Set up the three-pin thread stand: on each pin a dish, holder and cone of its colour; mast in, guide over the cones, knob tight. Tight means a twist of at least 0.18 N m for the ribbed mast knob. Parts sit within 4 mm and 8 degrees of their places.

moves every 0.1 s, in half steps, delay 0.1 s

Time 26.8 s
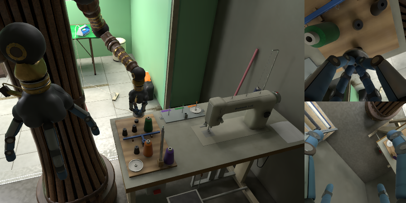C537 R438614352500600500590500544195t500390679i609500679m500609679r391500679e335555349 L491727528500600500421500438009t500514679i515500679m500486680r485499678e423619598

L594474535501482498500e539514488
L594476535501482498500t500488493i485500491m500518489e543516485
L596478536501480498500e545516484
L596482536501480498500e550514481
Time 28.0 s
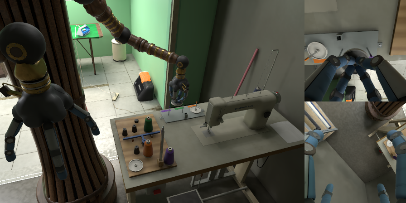C537 R438614352500600500590500544195t500390679i609500679m500609679r391500679e334555349 L555720551499600500450499413009t500514679i514500679m500486680r485499679e461622587

L549512517
L523510511
L506504507
L499500502501500498500
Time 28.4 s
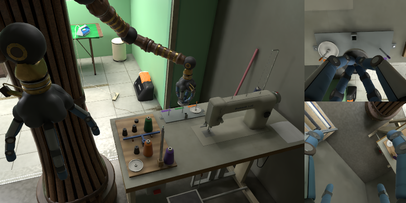C537 R438614352500600500590500544195t500390679i609500679m500609679r391500679e334555349 L563722553499600500450500413009t500514679i514500679m500486680r485499679e467622585

hold
hold
L497508501500500496500
L497516503t499487493i486499492m500519489r512500494
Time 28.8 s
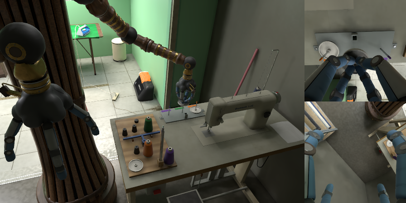C537 R438614352500600500590500544195t500390679i609500679m500609679r391500679e334555349 L563723553501600500451500413009t500514679i514500679m500486680r485499679e467622584

L495524502499500497500
L497530501
L497548501
L497562501
